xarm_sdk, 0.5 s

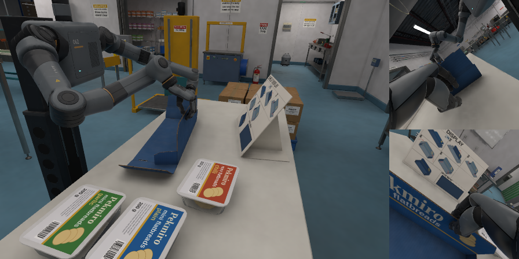R 576 -81 144, 2 0 -100, 100 -4 2, 0, tips 16 39 123, 24 52 124, 6 53 123, -13 53 120. L 496 285 44, -2 -55 -84, 4 84 -55, 24, tips 17 -27 124, 25 -67 125, 6 -67 125, -14 -67 121. Base. Camera 716 -943 476, -11 90 -42, 99 13 3
right.set_servo_cartesian([575.5, -81.0, 143.7, 178.7, -0.2, 87.9])
right.set_gripper_position(0)
right.move_thumb(15.8, 39.2, 122.6)
right.move_index(23.9, 51.9, 123.9)
right.move_middle(5.6, 52.7, 122.9)
right.move_ring(-13.1, 53.1, 120.3)
left.set_servo_cartesian([495.7, 285.4, 43.8, -146.9, 0.2, 177.6])
left.set_gripper_position(209)
left.move_thumb(16.7, -26.9, 123.6)
left.move_index(25.3, -66.6, 125.2)
left.move_middle(5.6, -67.4, 124.8)
left.move_ring(-14.4, -67.3, 121.0)
base.move(0.0, 0.0, 0.0)

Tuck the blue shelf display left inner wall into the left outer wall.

right.set_servo_cartesian([574.0, -81.3, 129.6, 179.8, -0.1, 87.8])
right.move_thumb(21.1, 72.0, 105.7)
right.move_index(22.9, 34.4, 115.7)
right.move_middle(5.6, 45.4, 119.6)
right.move_ring(-13.1, 49.7, 119.1)
left.set_servo_cartesian([494.8, 233.8, 61.5, -138.2, -0.2, 177.6])
left.set_gripper_position(262)
left.move_thumb(16.6, -23.3, 123.6)
left.move_index(25.3, -70.6, 124.3)
left.move_middle(5.6, -71.7, 124.5)
left.move_ring(-14.4, -70.3, 121.0)
